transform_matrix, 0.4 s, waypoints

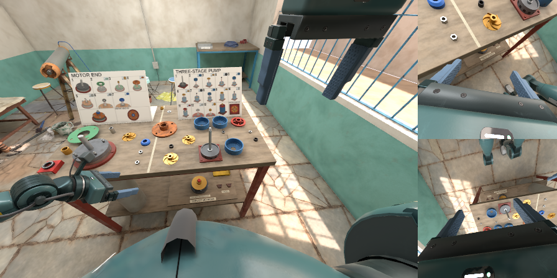R 300 -185 432, 0 0 -100, 0 100 0, 110. L 409 248 75, 46 -50 -74, -69 -73 7, 110. Base. Camera 111 -12 530, 72 -11 -68, -15 -99 0
right matrix: -1.000 -0.001 0.000 0.300 -0.001 1.000 0.001 -0.185 0.000 0.001 -1.000 0.432; gripper: 0.110
left matrix: 0.569 -0.685 0.455 0.409 -0.477 -0.725 -0.497 0.248 0.671 0.066 -0.739 0.075; gripper: 0.110
base: 0.000 0.000 0.000

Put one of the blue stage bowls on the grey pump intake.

left matrix: 0.542 -0.709 0.451 0.406 -0.547 -0.705 -0.451 0.260 0.638 -0.002 -0.770 0.067
